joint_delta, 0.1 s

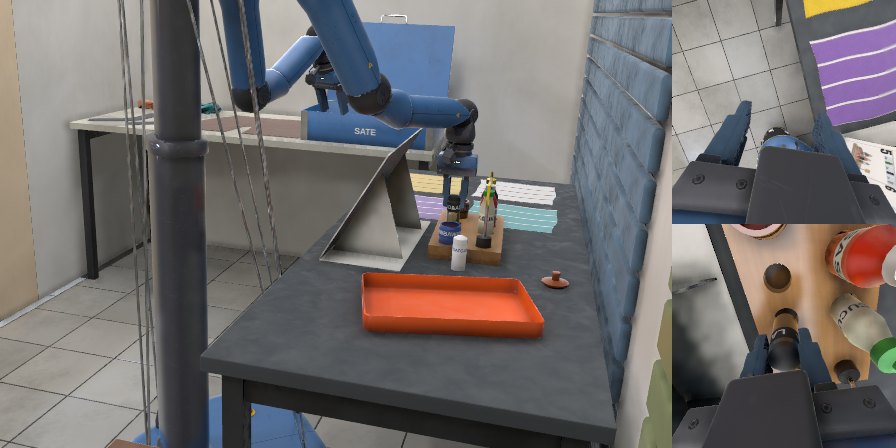R joints -16 26 59 0 -85 -35, 562 -75 105, -1 0 -100, 78 -62 0, 31. L joints 31 2 121 2 -102 -5, 438 423 274, 31 15 -94, 43 -90 0, 68. Torso joints 841. Base. Camera -419 -1552 568, 39 87 -29, 92 -40 4

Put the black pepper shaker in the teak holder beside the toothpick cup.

R503504490503503494494 B500500500
